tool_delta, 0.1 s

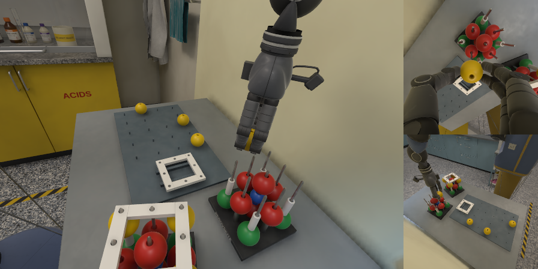R 132 239 339, -1 100 1, -36 0 -93, 42, tips 0 -32 176, 15 31 177, -15 33 178. Base. Camera 471, 5 59 81, 100 -9 0

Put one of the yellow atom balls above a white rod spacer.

R564515499500501499485t500508498i500495499m500492498 B500500500
